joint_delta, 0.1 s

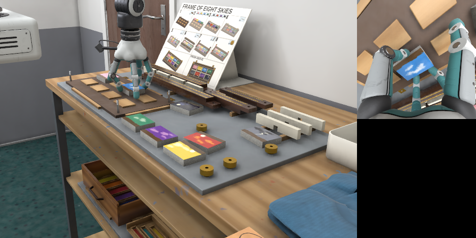R joints -22 41 113 9 25 15, 501 197 43, 0 7 -100, 100 0 0, 59, tips 0 -38 147, 96 -31 142, 22 30 147, -23 30 147, -96 -31 141. Torso joints 776. Base. Camera -13 -855 369, 51 78 -36, 83 -55 0

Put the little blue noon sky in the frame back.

R499503499501497500485t500504499i501499499m500498500r500498499l498499499
